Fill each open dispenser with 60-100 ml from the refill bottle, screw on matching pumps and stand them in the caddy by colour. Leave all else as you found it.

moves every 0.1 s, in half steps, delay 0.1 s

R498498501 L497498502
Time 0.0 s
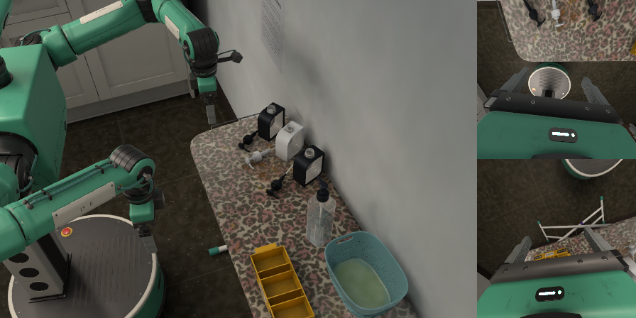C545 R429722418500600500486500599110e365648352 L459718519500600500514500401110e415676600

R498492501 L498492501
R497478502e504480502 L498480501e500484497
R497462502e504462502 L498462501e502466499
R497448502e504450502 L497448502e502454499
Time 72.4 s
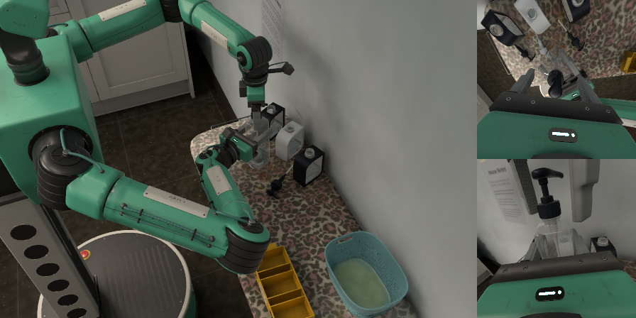C545 R499738518571500570570499429056e480708396 L492725516500600501520501402088e433669587

L497498502499382498500
L496498501500382500500e500488497
L497498500500382500500
L497498500500384500500
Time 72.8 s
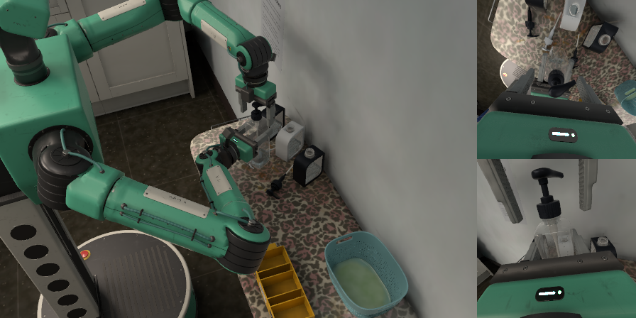C545 R499738519571500570570499429056e480708396 L492725516500600501582500442088e433668587

L498498501500384500500
L498498501500382500500
L497498500502382499500
L497498500502382499500
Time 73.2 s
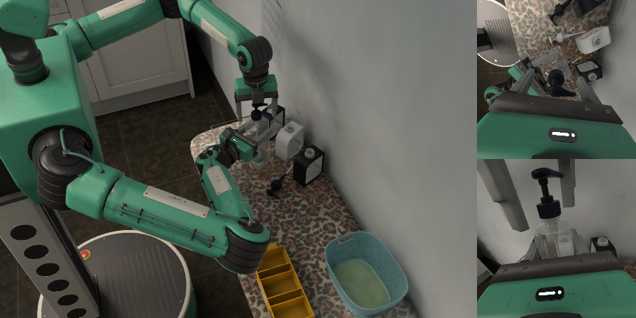C545 R499738518571500570570499429056e480708396 L492725516500600500597500523088e433666587

L497498500500384500500
L497498502500384500500
L497498502502382499500e497486500
L497498500502382499476
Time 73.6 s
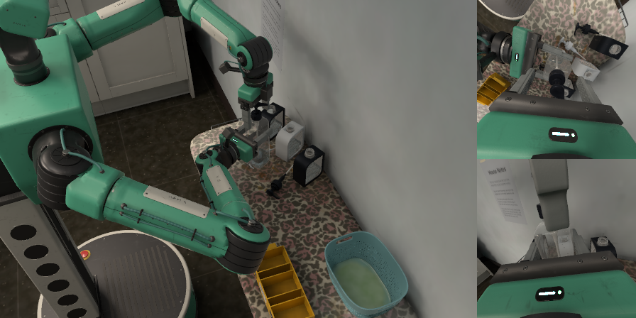C545 R499738518571500570570499429056e480708396 L492725516500600500547500588088e433664587

L497498500500382500500
L497498500500390500500
L498498501500430500500
L497498500500474500500
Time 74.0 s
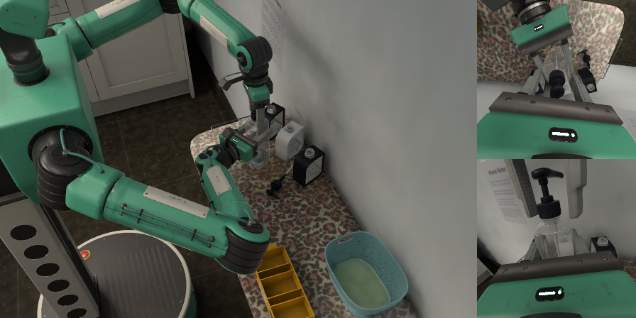C545 R499738518571500570570499429056e480708396 L492725516500600500459500591064e433661586

hold
hold
hold
hold
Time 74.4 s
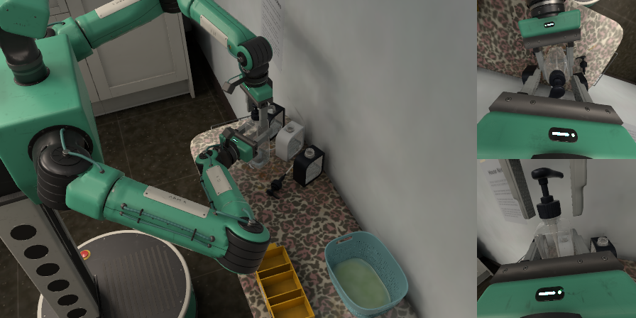C545 R499738518571500570570499429056e480708396 L492725516500600500455500589064e433661586

hold
L498498501500500500460
L498498501500500500460
L496498501500500500460
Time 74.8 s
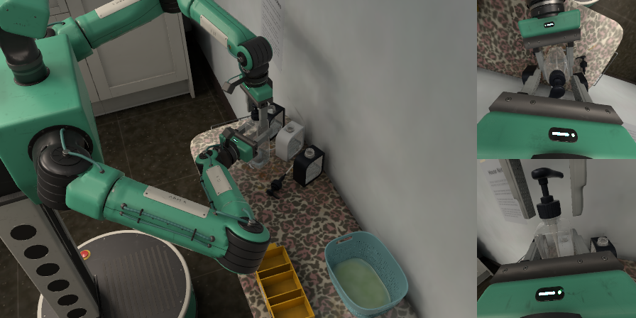C545 R499738518571500570570499429056e480708396 L492725516500600500455500589043e433661586

L497498500499500498467
L497498500
hold
L497498500500514500500
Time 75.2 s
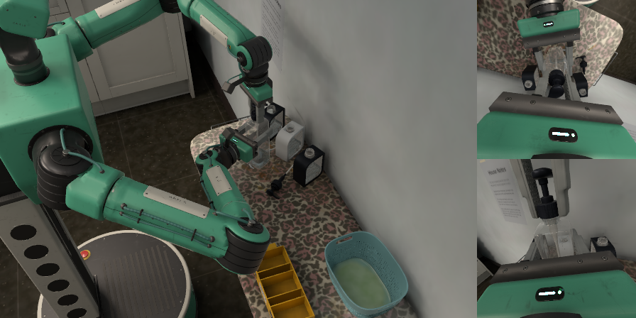C545 R499738518572500570570499428056e480708395 L492725516500600500455500589031e433661586

L497498500500556500500
L497498500499594498500
L497498500499612498500e501512502
L497498500499614498500
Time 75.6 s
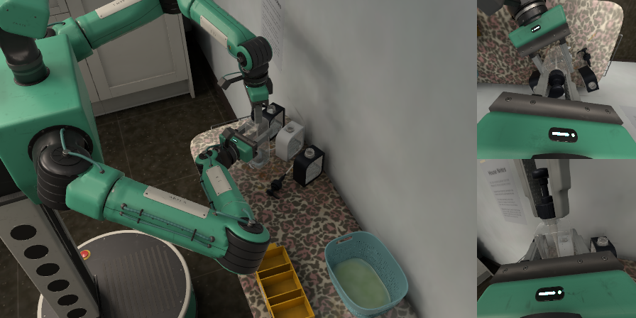C545 R499738518572500570570499428056e480708395 L492725516500600501489499599031e433662587

L497498500498616501500
L497498500498616501500
L497498500498614501500
L497498500498614501500
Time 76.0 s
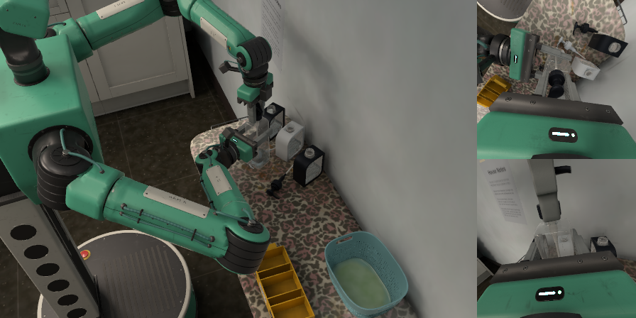C545 R499738518572501570570499428056e480708395 L492725516500600501567499575031e433664587

L497498500498616501500
L497498500498616501500e502508499
L497498500498614501500
L497498500498614501500
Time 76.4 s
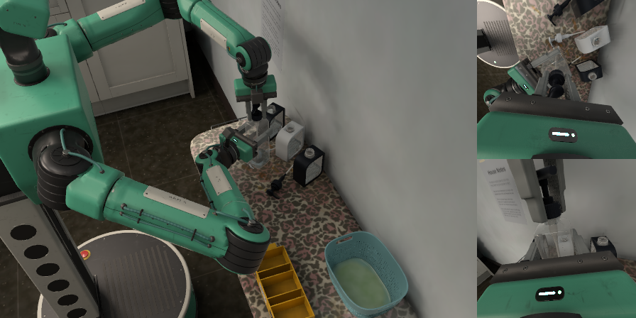C545 R499738518572501570570500428056e480708395 L492726516501600501600499501031e433666587

L497498500500616503500
L498498501500616503500
L497498500501616502500
L497498500501614502500
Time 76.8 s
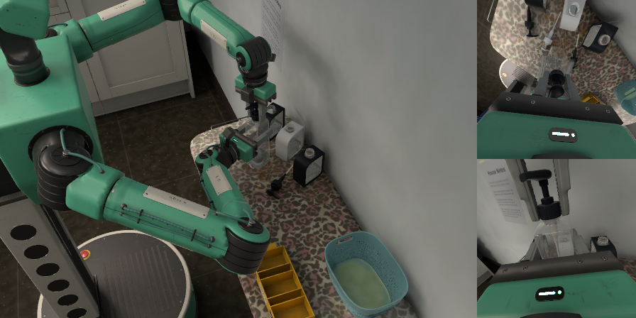C545 R499738518572501570570500428056e480708395 L492726516501600500568500427031e433669588

L497498500501614502500
L498498501501606502500e502500496
L498498501501578502500
L497498500501550502500
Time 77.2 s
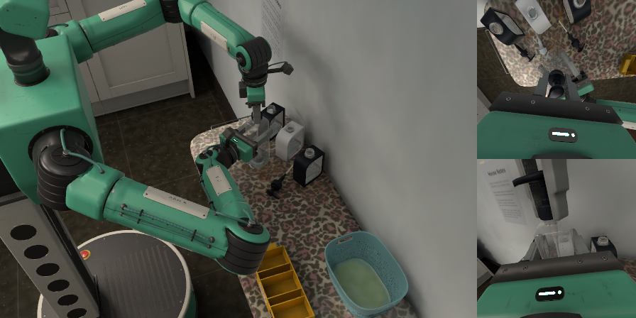C545 R499738518572500570570500428056e480708395 L492726516501600500494500400031e433670588

L497498500501536502500
L497498500500534500500
L497498500502534499500
L497498500503532500500
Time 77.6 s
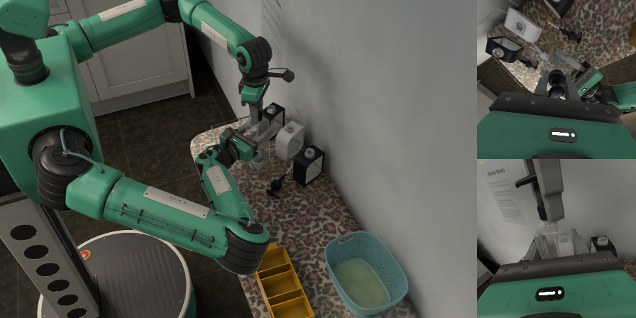C545 R499738518572500569569500428056e480708396 L492726516500600500464500407031e433670588

L497498500501526502500
L498498501500518500500
R498496501500500500500 L498498501500496500500
hold
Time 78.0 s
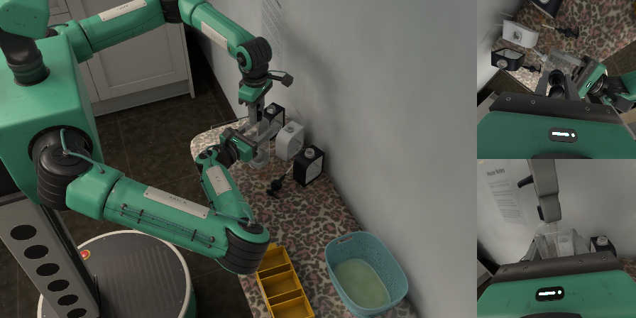C545 R499738518572500569569500428056e480708396 L492726516500600500448500415031e433671588

hold
L497498500
hold
hold
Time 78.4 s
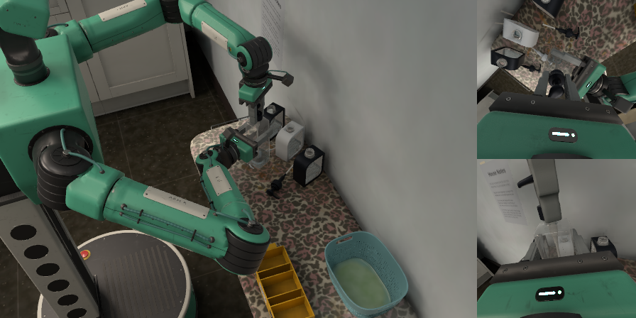C545 R499738518572500570570501428056e480708395 L492726516500600500450500413031e433670588

hold
hold
hold
hold
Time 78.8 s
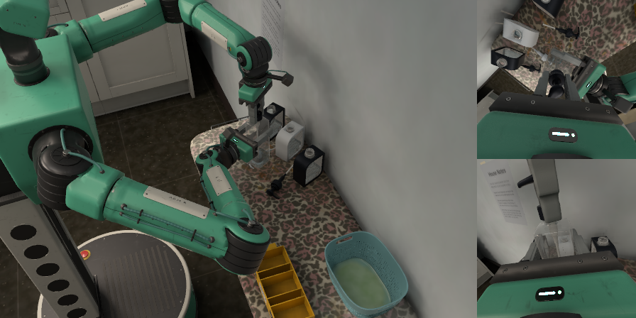C545 R499738518572500570570501428056e480708395 L492726516500600500450500413031e433670588

hold
hold
hold
hold
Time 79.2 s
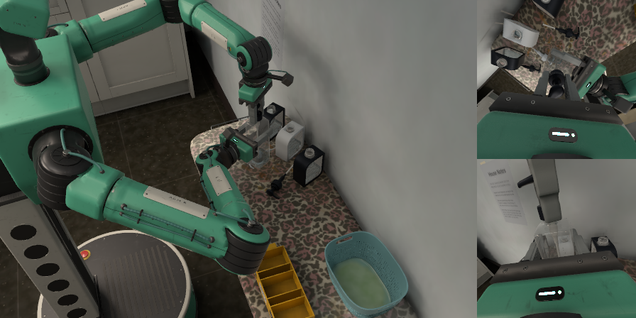C545 R499738518572500570570501428056e480708395 L492726516500600500450500413031e433670588

hold
hold
hold
hold
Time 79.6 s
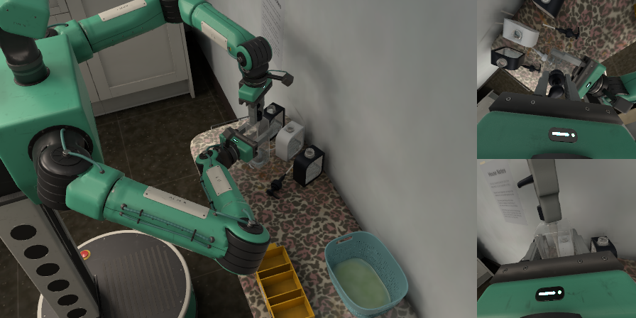C545 R499738518572500570570501428056e480708395 L492726516500600500450500413031e433670588

hold
hold
L497500500500498500531
hold
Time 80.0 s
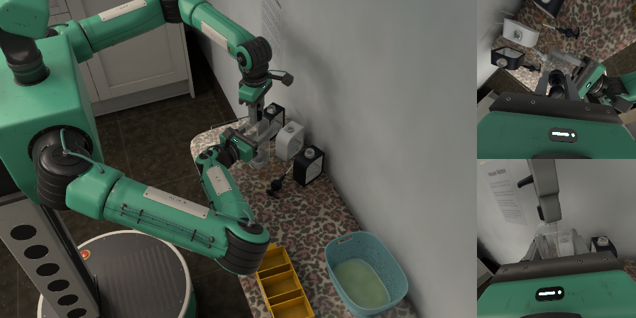C545 R499738518572500570570501428056e480708395 L492726516500600500450500413031e433670588

hold
hold
L498496501
L498484501
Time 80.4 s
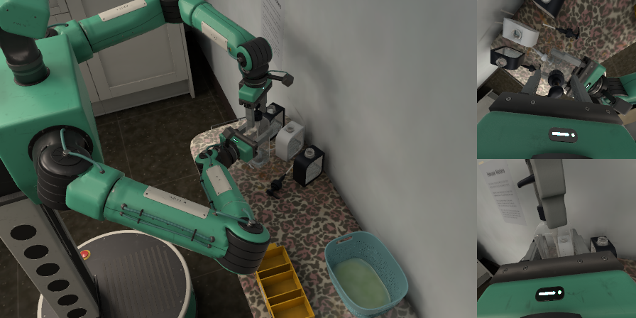C545 R499738518572500569569500428056e480708396 L492726516500600500451500413062e433671588

R497498500 L496466501
L496440501
L497420500500498500496
R504498489 L498428497503482498500
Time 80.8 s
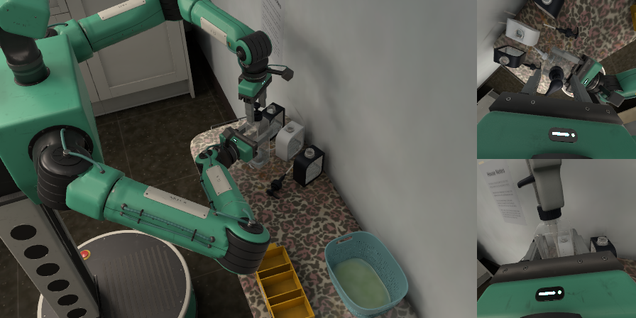C545 R499738518572500569569500428056e480708396 L492720516500600500451500413062e433667588

R514498475 L500450493505462494500
R527498450 L503476488508434491500
R540496427500502500500 L504490482510410487500
R548496411e473470418 L503496478510398480500
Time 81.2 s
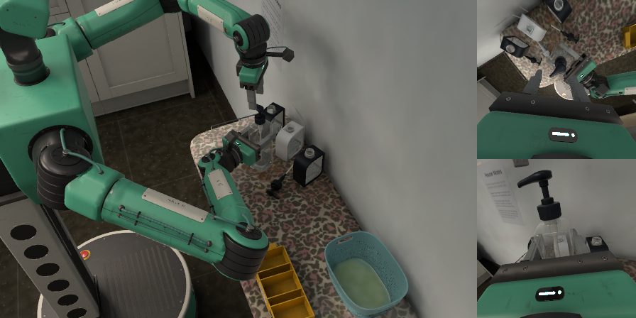C545 R502738513572500569569500428056e479707390 L493709515503600504476504403058e433660585

R550496407500502500500e469466418 L502498479508394477500
R552496406e464468422 L503500480505394474500
R553496408499502498500 L504502482503394470500
R555496406499504498500 L504512482500396467500
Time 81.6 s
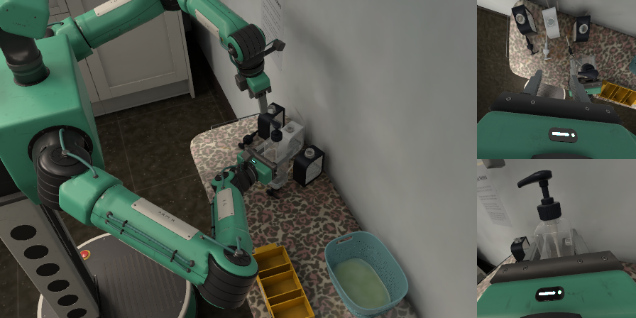C545 R515738491573500568568501427056e470699368 L494709510513598517558507419058e436654576

R555496406 L504522482499396466500
R553496408500502500500e458474441 L503536480497398462500
R553498408500502500500 L503548480493400458500
R553496408500502500500 L503560480491400454500
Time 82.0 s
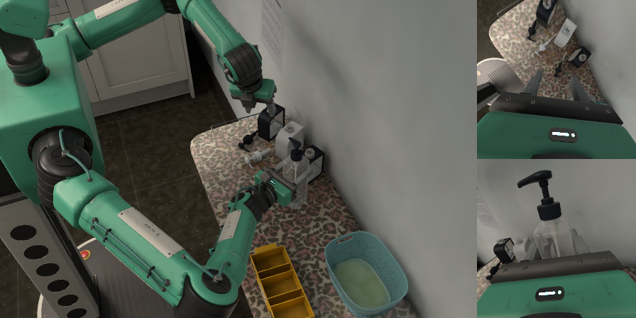C545 R527737471574500567567500426056e461694354 L496714505521593529597485480058e439654568

R552498409500504500500 L504568482490402453500
R542520423 L503574480487404450500
R529548446e496508498 L503580480485406446500
R515556474 L503582480482408443500
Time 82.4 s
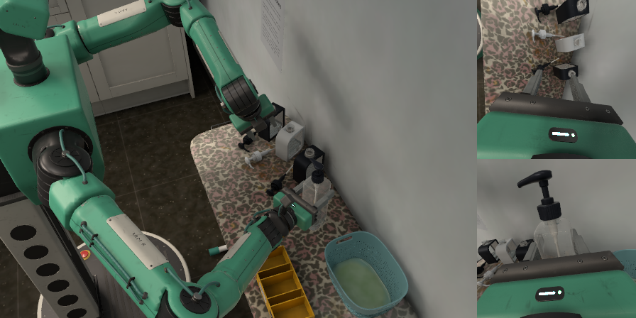C545 R537740453575500566566500425056e455693349 L497729501528587540576454547058e443663560

R505546494 L504582482481408442500
R498530501 L503580480479412438500
R497518500 L502578479476414435500
R496508501 L502570479475416434500
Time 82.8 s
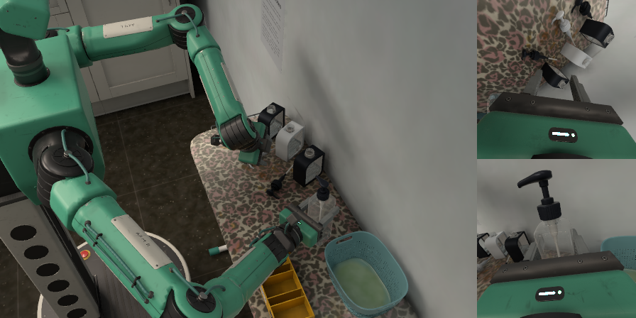C545 R538749451576500566566500424056e457696350 L498745497534580549517444581058e445673552

R497500502500500500528 L503564478474418432500
L504556479473422430500
L503548480472428429500
L501532484477442440500
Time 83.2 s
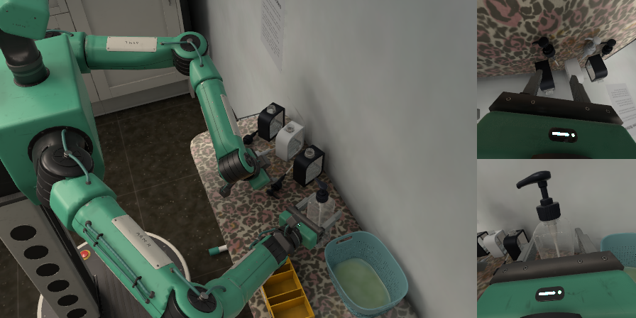C545 R538750451576500565565500424084e457697351 L500759493540571558445468578058e446688542

L499520488483460458500
R489498496 L499508496490480477500
R478498484
R458496467
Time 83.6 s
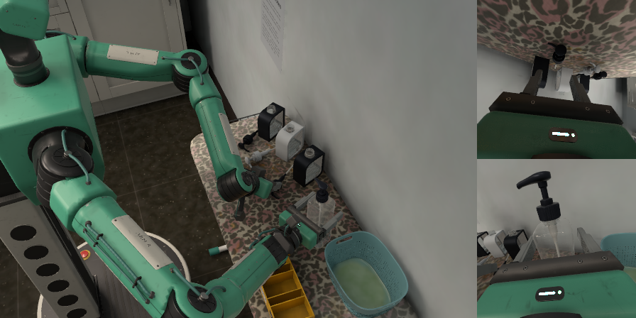C545 R537750450576500566566500424084e455696349 L500765490544564563418500558058e444697537

R439494448 L497498502500500500500
R427494440
R427494440
R441496454 L498498501
